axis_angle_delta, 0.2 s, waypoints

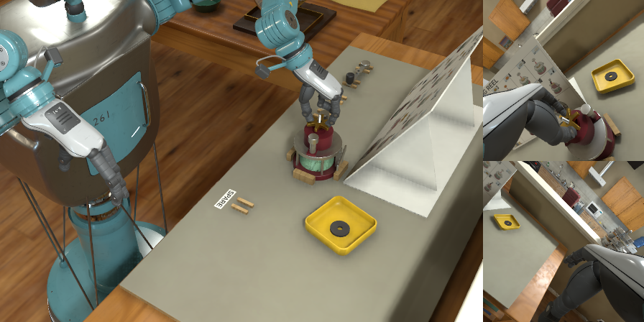R 432 -305 316, 0 0 -100, 100 0 0, 96, tips 15 -12 123, 21 106 124, 4 106 125. L 569 195 141, 0 -1 -100, -98 -20 0, 13, tips 15 -26 124, 15 -64 125, 7 -45 63. Base. Camera 993 -702 944, -42 60 -68, 83 55 -3

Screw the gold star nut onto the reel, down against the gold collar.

right position: 0.0 0.0 0.0; thumb: 0.0 0.0 0.0
left position: -0.1 -0.1 -0.1; rotation: -0.40 -0.06 0.91 0.2; gripper: 0.0; thumb: 0.0 -0.3 0.0; index: 0.0 0.3 -0.1; middle: 0.0 0.0 0.0
base: 0.0 0.0 0.0
